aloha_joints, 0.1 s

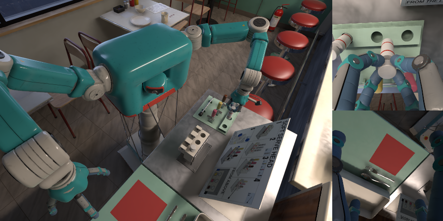R joints -7 136 8 97 -45 83 99, 358 -476 1199, 0 0 -100, 0 100 0, 126, tips 0 -73 123, 72 0 123, 0 72 123, -72 0 123. L joints 86 72 -88 119 -86 74 29, 397 273 993, 0 0 -100, 82 -57 0, 18, tips 0 14 123, 15 0 122, 0 -17 123, -17 0 122. Torso joints 491. Base. Camera 578 -403 1699, -44 43 -79, 66 75 4
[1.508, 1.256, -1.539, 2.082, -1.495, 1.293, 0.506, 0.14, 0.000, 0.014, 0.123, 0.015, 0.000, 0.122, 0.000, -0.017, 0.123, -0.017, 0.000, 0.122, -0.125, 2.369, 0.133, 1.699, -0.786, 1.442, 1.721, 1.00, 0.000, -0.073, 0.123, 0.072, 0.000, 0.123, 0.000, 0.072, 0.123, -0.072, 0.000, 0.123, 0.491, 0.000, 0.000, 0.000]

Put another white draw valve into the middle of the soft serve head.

[1.586, 1.121, -1.491, 2.078, -1.439, 1.355, 0.650, 0.02, 0.000, -0.004, 0.112, -0.008, 0.000, 0.107, 0.000, 0.010, 0.105, 0.009, 0.000, 0.106, -0.122, 2.368, 0.132, 1.701, -0.786, 1.443, 1.722, 1.00, 0.000, -0.073, 0.123, 0.072, 0.000, 0.123, 0.000, 0.072, 0.123, -0.072, 0.000, 0.123, 0.491, 0.000, 0.000, 0.000]
